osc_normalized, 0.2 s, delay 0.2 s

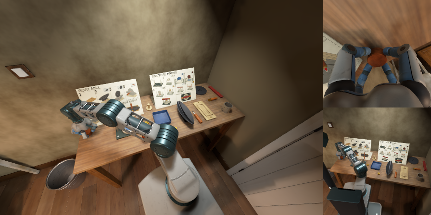R 620 441 36, 15 16 -98, -2 99 16, 49, tips 0 -35 157, 35 0 157, 0 33 158, -34 0 157. Base. Camera 13 129 715, 63 -30 -72, -42 -91 0

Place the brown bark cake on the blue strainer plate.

[0.000, -0.198, 0.173, -0.001, 0.014, -0.101, 0.57, 0.000, 0.000, 0.000, 0.000, 0.000, 0.000, 0.000, 0.000, 0.000, 0.000, 0.000, 0.000, 0.000, 0.000, 0.000]
